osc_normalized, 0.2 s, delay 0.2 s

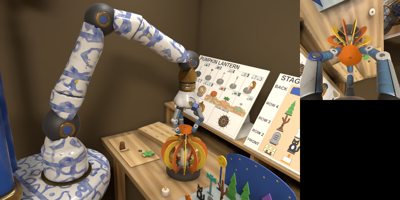R 442 -210 193, 0 0 -100, -35 94 0, 52, tips 0 -33 146, 30 17 146, -30 18 146. Base. Camera -342 -685 616, 73 60 -33, 64 -77 1

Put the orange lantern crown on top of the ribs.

[0.002, -0.001, -0.006, 0.004, -0.011, -0.014, 0.48, 0.000, 0.000, 0.000, 0.000, 0.000, 0.000, 0.000, 0.000, 0.000, 0.000, 0.000, 0.000]
